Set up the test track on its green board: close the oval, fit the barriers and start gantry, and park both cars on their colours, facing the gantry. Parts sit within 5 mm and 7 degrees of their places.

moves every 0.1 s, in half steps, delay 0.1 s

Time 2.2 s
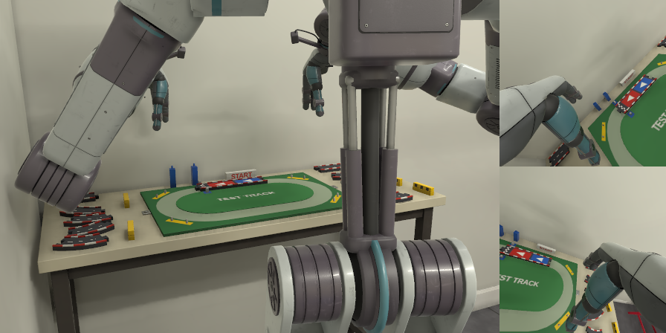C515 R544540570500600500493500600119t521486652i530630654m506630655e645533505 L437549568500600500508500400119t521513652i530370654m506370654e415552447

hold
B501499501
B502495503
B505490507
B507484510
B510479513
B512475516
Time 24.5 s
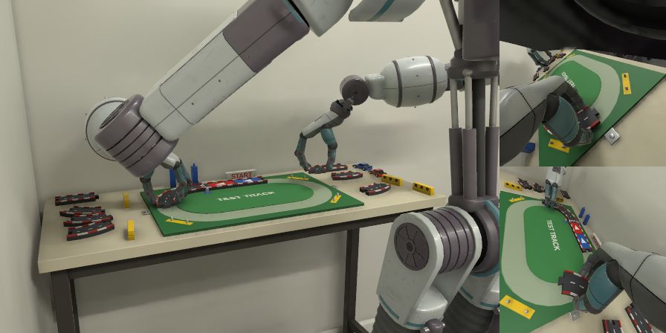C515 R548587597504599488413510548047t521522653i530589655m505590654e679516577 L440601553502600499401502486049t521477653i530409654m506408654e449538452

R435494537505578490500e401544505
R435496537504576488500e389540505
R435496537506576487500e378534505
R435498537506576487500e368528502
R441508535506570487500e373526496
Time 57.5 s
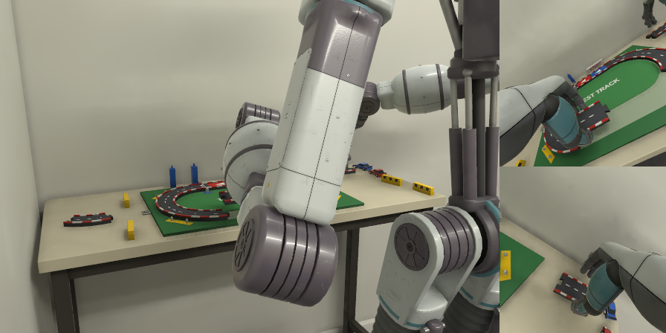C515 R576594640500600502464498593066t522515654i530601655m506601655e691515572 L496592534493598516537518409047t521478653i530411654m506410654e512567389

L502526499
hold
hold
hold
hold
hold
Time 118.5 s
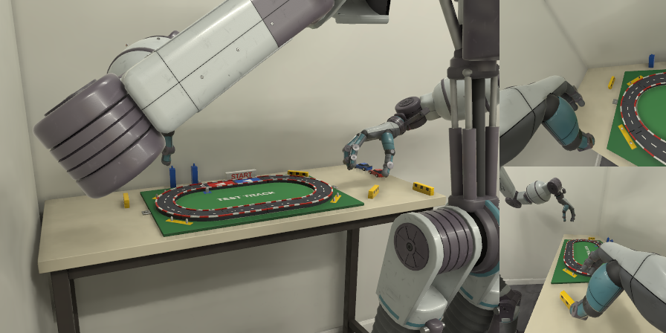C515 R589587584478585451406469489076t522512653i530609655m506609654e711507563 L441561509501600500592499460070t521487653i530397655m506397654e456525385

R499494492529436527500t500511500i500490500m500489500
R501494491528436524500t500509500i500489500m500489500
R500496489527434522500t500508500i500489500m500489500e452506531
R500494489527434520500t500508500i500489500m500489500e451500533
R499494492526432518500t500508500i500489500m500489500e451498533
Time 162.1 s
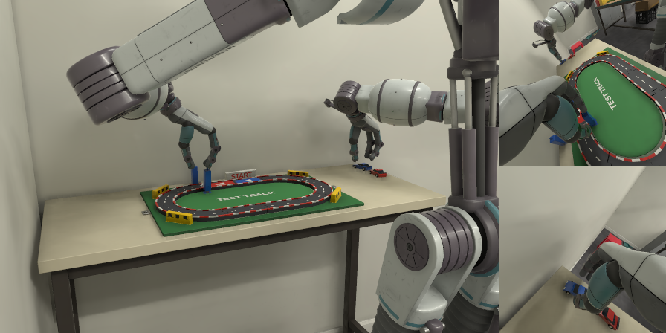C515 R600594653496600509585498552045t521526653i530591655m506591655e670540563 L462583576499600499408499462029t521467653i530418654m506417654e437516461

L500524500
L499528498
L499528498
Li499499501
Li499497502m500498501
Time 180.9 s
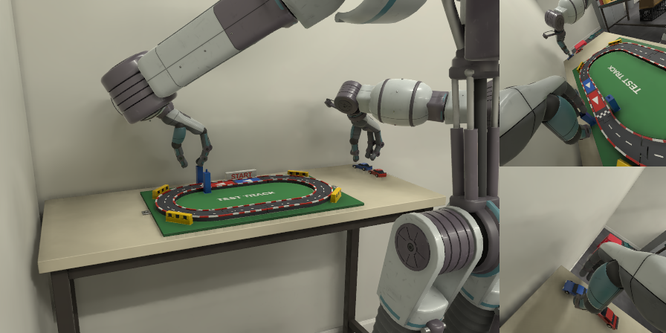C515 R600594652496600509585499552045t521526653i530591655m506591655e670540563 L454586596501600501408501462029t521467653i530419654m506417654e445519482

hold
Li501487503
Li501487502
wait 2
L501520502i500486503
L503502501
L508474505498500505500i500487502
L520450514500500504500t500502500i501490500m500497500
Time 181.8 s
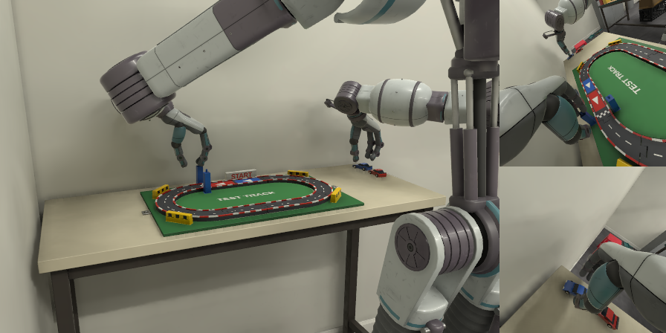C515 R600594652497600508585498552045t521526653i530591655m506591655e670540563 L454585596500600500408500462035t521467653i530408657m505415656e444518481

L544446531507500506500t500505500i500502498m500496499e498480511
L570474544510500505500t500508501i500503498m501494499e510496520
L585506551510500505500t500510501i500500499m501492499
L586518558512500504500t500511500i500494499m500490499
L584520560513502506500t500511500i500491500m500490500
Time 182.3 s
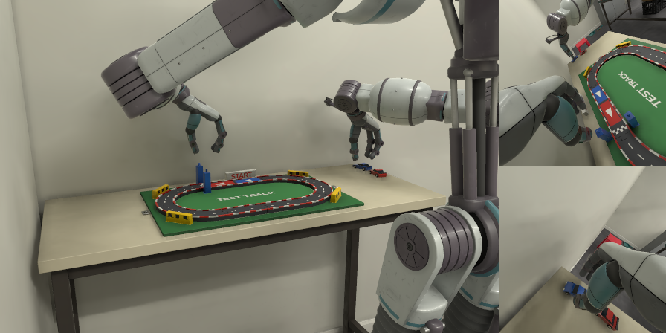C515 R600593652496600509585498552045t521526653i530591655m506591655e670540563 L468577606496600506408498462050t521477654i530406655m506406655e446518487

L583522557513502506500t500511500i500490500m500490500
L578530548512500504500t500511500i500489500m500490500
L566538539511500502500t500511500i500489500m500489500
L550550530509500501500t500511500i500489500m500489500
L534556522505500502500t500511500i500490500m500489500e524520512
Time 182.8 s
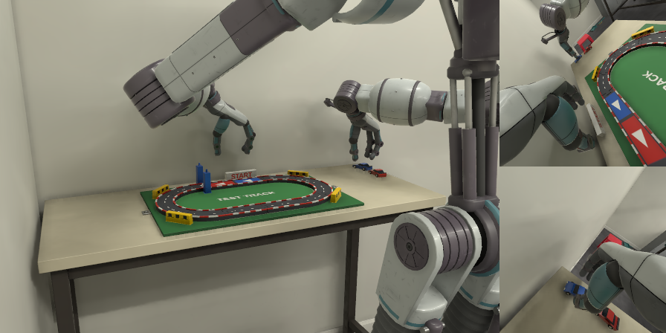C515 R600593653496600509585498552045t521526653i530591655m506591655e670539563 L487583619492598517407499462085t521494653i530389655m506389655e455525494

L517552511503500501500t500511500i500490500m500489500
L506538504t500511499i499494500m500489500
L501524497t501510499i499494500m500490500
Li500494499
Li500495499
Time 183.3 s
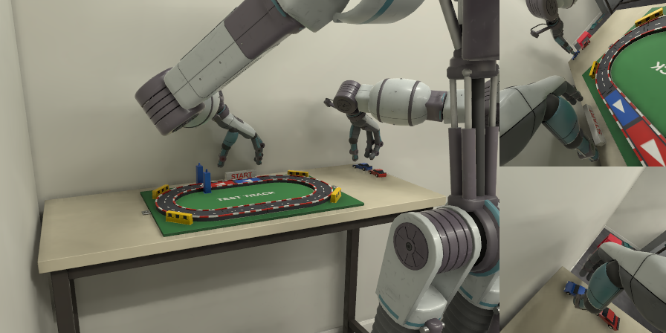C515 R600593653496600509585498552045t521526653i530591655m506591655e670539563 L490592621491598519407499462118t522511652i530374655m506372655e458527495

hold
hold
L500504500
hold
hold
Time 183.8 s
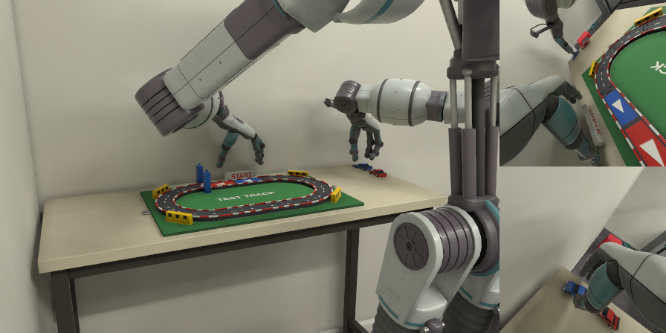C515 R600594653496600509585498552045t521526653i530591655m506591655e670539563 L490593621491598519407499462119t522513652i530371654m506370655e458527495

hold
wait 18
L504512500
L508524499500498500500
L508532499
L502528499
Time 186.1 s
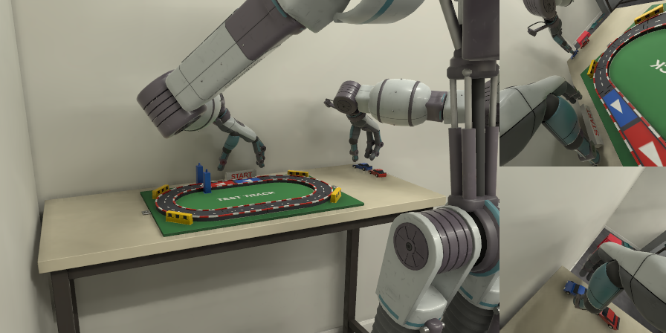C515 R600594653497600508585499552045t521526653i530591655m506591655e670540563 L491597621491598518408499462119t522513652i530371654m506370655e459529495

L501526502
L500526500t499493502i500502501m500501500
L500518500t499490502i500505501m500505500
L500508500i500508501m500508500
Li500505500m500510500
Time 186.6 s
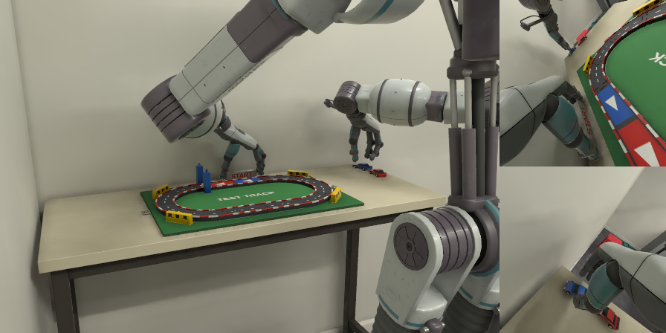C515 R600594653496600509585498552045t521526653i530591655m506591655e670539563 L491601621491598519408499462108t521504654i530377655m506375655e461531495

Lt500500499i500504500m500504500
Lt500501500i500499500m500499500
Lt500492502i500503501m500501500
Lt500484503i500509502m500504500
Lt501481502i500512502m500507500
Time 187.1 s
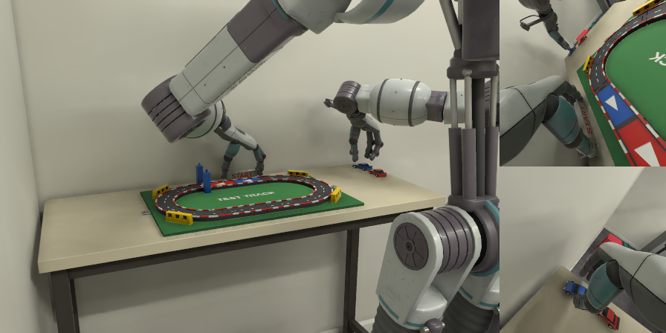C515 R600594653496600509585498552045t521526653i530591655m506591655e670539563 L491601621491598519408499461104t521503654i530379655m506378655e461531495

hold
L500498500i499512501
L500484500500498500500t500485501
L497464497500494500500m501507500
L487442488499480498500t499485501m503511500
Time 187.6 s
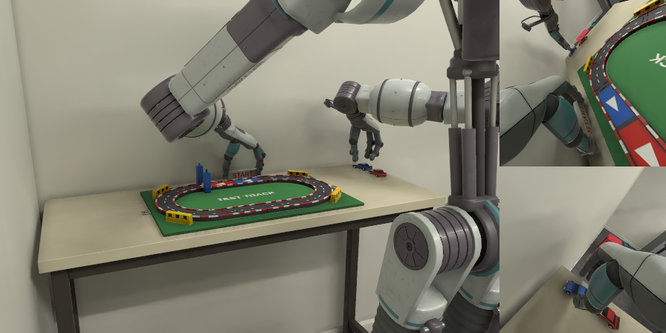C515 R600594653496600509585499552045t521526653i530591655m506591655e670539563 L491598621491598518408499460097t522499654i531387656m504376654e459530495

L476434475499462496500i499504500m503513500
L464440462496446495500e446480430
L461452453495436493500e448482423
L458460452496432495500t499485500i498502500m502514500
L457464454497430497500
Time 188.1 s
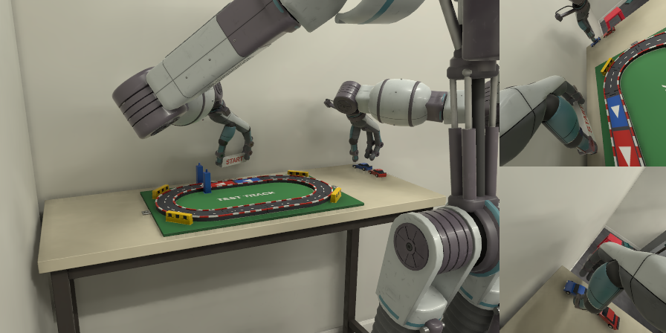C515 R600594653496600509585499552045t521526653i530591655m506591655e670540563 L483584612487599510436500423096t522499654i531388656m504377654e447526478

L459466453497430499500
L459466453498430501500
L458464452499430503500
L457464452500430504500
L459470453500430504500
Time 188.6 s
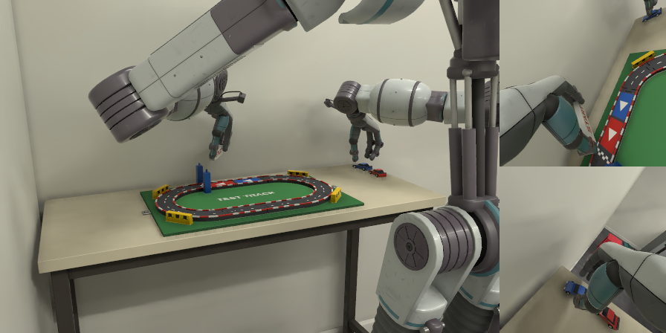C515 R600594653496600509585499552045t521526653i530591655m506591655e670540563 L472575599484599501492499400096t522499654i531388656m504377654e443525465

L460478455498432507500
L466496459498442507500
L473514467498452507500i498502500m503514500
L483530478498472505500
L493532492500488504500
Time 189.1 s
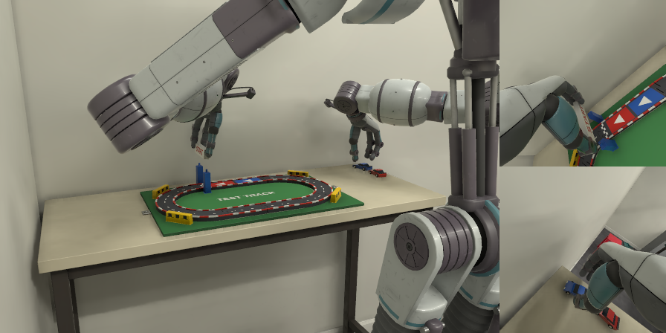C515 R600594653496600508585499552045t521526653i530591655m506591655e670540563 L464575590481598493536500407096t522499654i531388656m504377654e445530461

L499524498
L500512500498500501500
hold
hold
hold
